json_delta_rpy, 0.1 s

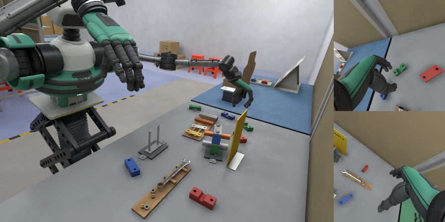R 556 -175 360, 0 0 -100, 100 0 0, 96, tips 15 -12 123, 21 106 124, 4 106 125, -13 107 122, -28 104 102. L 688 478 129, -1 0 -100, -77 -64 1, 46, tips 15 -16 124, 24 -77 125, 6 -77 125, -10 -40 66, -22 -39 60. Base. Camera 889 -473 483, -51 76 -42, 81 58 6

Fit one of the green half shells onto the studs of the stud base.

{"left": {"position": {"x": 7.2, "y": 14.8, "z": -17.8}, "rotation": {"roll": 0.2, "pitch": 0.3, "yaw": 1.8}}}
